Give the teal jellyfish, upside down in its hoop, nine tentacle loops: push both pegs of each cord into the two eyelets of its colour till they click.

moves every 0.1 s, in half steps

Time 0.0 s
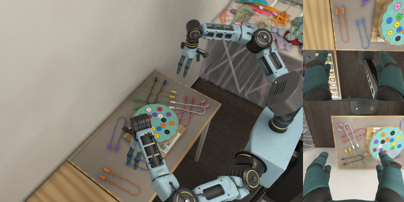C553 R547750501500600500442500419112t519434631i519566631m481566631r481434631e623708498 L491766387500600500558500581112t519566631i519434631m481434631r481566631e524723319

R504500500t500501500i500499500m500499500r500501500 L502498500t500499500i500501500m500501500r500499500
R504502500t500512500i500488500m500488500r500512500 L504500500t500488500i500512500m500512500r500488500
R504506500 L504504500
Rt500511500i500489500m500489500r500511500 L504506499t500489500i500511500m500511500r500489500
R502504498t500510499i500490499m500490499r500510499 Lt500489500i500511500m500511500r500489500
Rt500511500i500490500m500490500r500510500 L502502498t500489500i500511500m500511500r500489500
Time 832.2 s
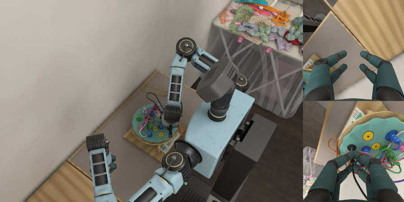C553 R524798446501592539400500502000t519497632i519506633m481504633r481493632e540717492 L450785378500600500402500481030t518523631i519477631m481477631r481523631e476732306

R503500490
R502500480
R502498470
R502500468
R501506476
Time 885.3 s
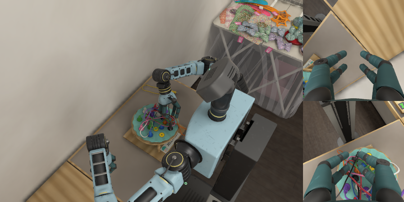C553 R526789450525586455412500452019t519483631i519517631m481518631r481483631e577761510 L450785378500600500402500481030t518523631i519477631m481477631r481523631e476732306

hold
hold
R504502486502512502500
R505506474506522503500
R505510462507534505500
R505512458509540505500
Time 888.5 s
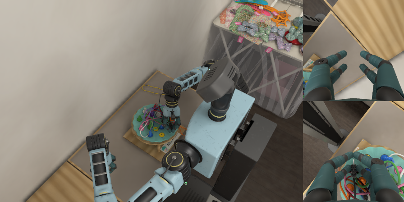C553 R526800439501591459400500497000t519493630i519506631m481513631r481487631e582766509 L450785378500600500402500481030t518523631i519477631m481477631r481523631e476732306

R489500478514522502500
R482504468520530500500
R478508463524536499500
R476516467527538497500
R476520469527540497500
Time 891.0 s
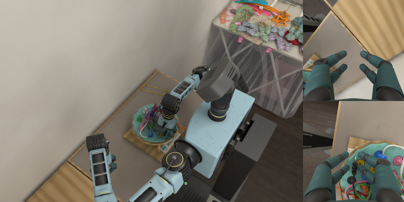C553 R517805432490597477408500539019t519482631i519518631m481518631r481482631e569770502 L450785378500600500402500481030t518523631i519477631m481477631r481523631e476732306

R511476522472498513500
R512478520474498511500
R510484515481498508500
hold
R503496504
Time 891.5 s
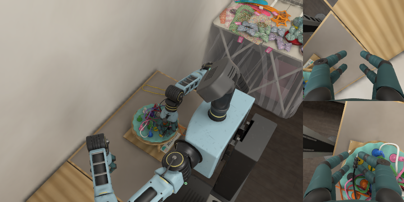C553 R519801435485592463408500538019t519482631i519518631m481518631r481482631e581768507 L450785378500600500402500481030t518523631i519477631m481477631r481523631e476732306

hold
hold
hold
hold
R498508502508508497500
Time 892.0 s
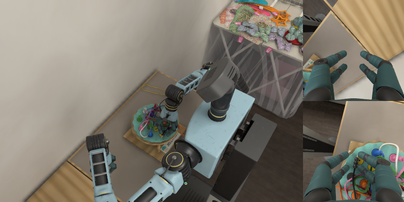C553 R519801435484591462407500538019t519482631i519518631m481518631r481482631e581768507 L450785378500600500402500481030t518523631i519477631m481477631r481523631e476732306

R494516503513514494500
R496524503513514494500
R499524506
R507518511
R514510516e520504500
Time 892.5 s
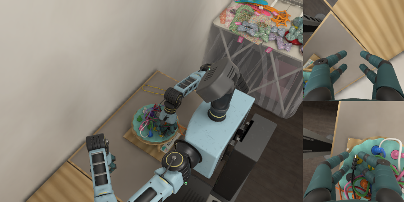C553 R518805436485594469410500544019t519482631i519518631m481518631r481482631e579769506 L450785378500600500402500481030t518523631i519477631m481477631r481523631e476732306

Re520502502
Rm500499500
hold
R505500505
hold
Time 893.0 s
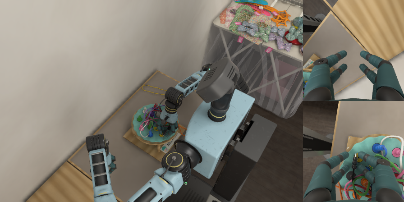C553 R519805437485594469410500544019t519482631i519518631m481519631r481482631e581769507 L450785378500600500402500481030t518523631i519477631m481477631r481523631e476732306

Rm500498500
R505500505502502502500
R506500503508502513500m500497499
R510502501517502526500
R512502503524502537500m500497499
R511502505522502535500
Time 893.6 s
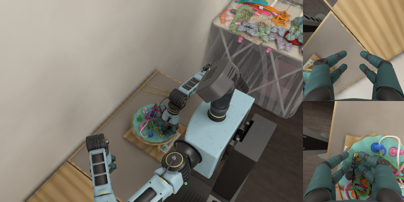C553 R519805438475594476411488543019t519482631i519518631m481517631r481482631e583770507 L450785378500600500402500481030t518523631i519477631m481477631r481523631e475732306

R509502507
R505502509
hold
hold
Rm500501500
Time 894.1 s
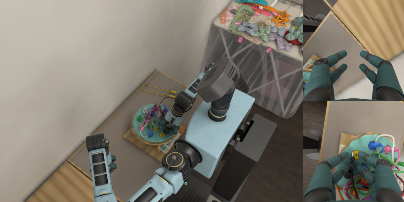C553 R520806439466592482413476543019t519482631i519518631m481515631r481482631e586769507 L450785378500600500402500481030t518523631i519477631m481477631r481523631e476732306

hold
hold
R507500505509502489500m500502501
R511502505517506480500t500505500i500495500m500497501r500506500
R513500510517506480500
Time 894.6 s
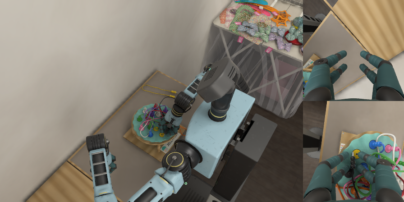C553 R520806439469594485412478542018t519483631i519517631m481517631r481483631e583770507 L450785378500600500402500481030t518523631i519477631m481477631r481523631e476732306

R511500511t500505500i500495500m500495500
Rt500505500i500495500m500493499r500506500
R509500507t500505500i500495500m500493499r500506500
Rt500505500i500495500m500493499r500506500
Rt500505500i500495500m500493500r500506500
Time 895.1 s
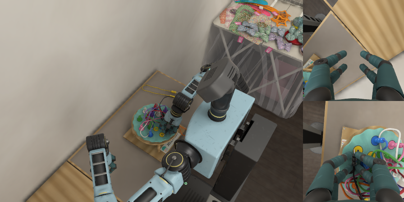C553 R522806441475596490412481543002t519491631i519510631m481512632r481491632e580770506 L450785378500600500402500481030t518523631i519477631m481477631r481523631e475732306

Rt500505500i500495500m500499499r500501499
Rt500505500i500495500
Rt500506500i500494500
Ri500493499
Rt500505498i500493497m500495498r500505498
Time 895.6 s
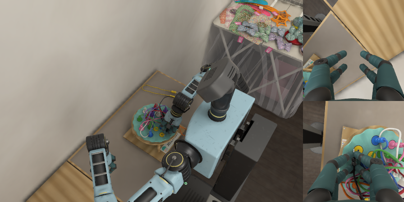C553 R522806441475596490412481543000t519495633i519508633m481511631r481491631e580770506 L450785378500600500402500481030t518523631i519477631m481477631r481523631e476732306

Rt500508495i500487493m500489496r500511496
hold
Rt500508496i500488494
hold
Ri500488495
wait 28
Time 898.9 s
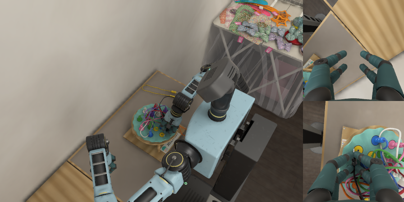C553 R522806441475596490412481543000t519496632i519507632m481510631r481493631e580770506 L450785378500600500402500481030t518523631i519477631m481477631r481523631e476732306

hold
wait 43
R505492505513496494500
R507486507526494487500e435488488
R507484509537492480500e407474485
R507484509543490477500e394460481
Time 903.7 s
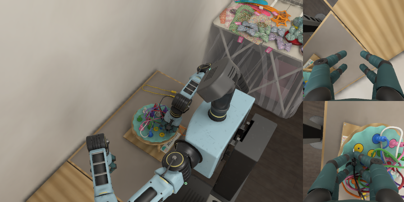C553 R522805442480598499410482539000t519496632i519507632m481510631r481493631e573768505 L450785378500600500402500481030t518523631i519477631m481477631r481523631e476732306

R507486509545490477500e394450479
R509488509545490477500e399446471
R509490509545490477500e403444468
R509490507543490477500e408440462
R509492505543488477500e409428456
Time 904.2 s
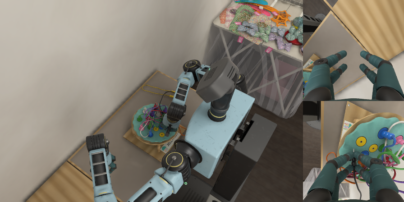C553 R523803443493597525405486529000t519496632i519507632m481510631r481493631e553759500 L450785378500600500402500481030t518523631i519477631m481477631r481523631e476732306

R509494505543490475500e413420453
R509496505545490477500e416416443
R511496507545490477500e423418434
R509498507545490477500e432426431
R509500507541490477500e442436428
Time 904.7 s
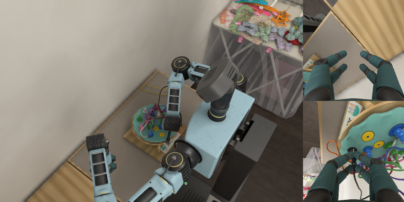C553 R525802445505584555402495517000t519496632i519507632m481510631r481493631e537743489 L450785378500600500402500481030t518523631i519477631m481477631r481523631e476732306

R507500505530494484500e460456445
hold
hold
hold
hold
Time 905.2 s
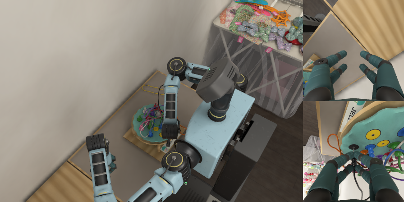C553 R526802446509575565401500514000t519496632i519507632m481510631r481493631e532738482 L450785378500600500402500481030t518523631i519477631m481477631r481523631e475732306

hold
hold
hold
R504498499
hold
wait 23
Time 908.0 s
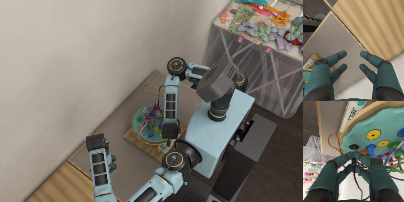C553 R526802446509575565401500514000t519496632i519507632m481510631r481493631e532738482 L450785378500600500402500481030t518523631i519477631m481477631r481523631e476732306

hold
hold
hold
hold
hold
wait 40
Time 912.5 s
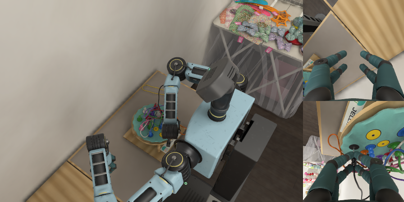C553 R526802446509575565401500514000t519496632i519507632m481510631r481493631e532738482 L450785378500600500402500481030t518523631i519477631m481477631r481523631e476732306

hold
hold
hold
hold
hold
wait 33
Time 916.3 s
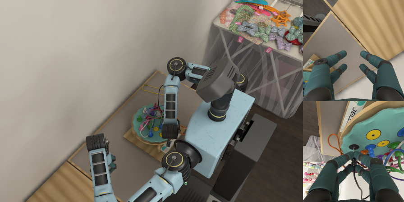C553 R526802446509575565401500514000t519496632i519507632m481510631r481493631e532738482 L450785378500600500402500481030t518523631i519477631m481477631r481523631e476732306

hold
hold
hold
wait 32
R502502502e498494498
R501506504e497486496
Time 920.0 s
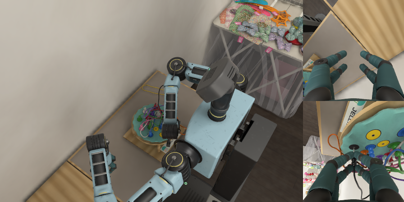C553 R526802446509575565401500514000t519496632i519507632m481510631r481493631e532738482 L450785378500600500402500481030t518523631i519477631m481477631r481523631e476732306

R503508506e497482496
R503510506e497482496
R503510504e495480491
R502510500e494484487
Re495486491
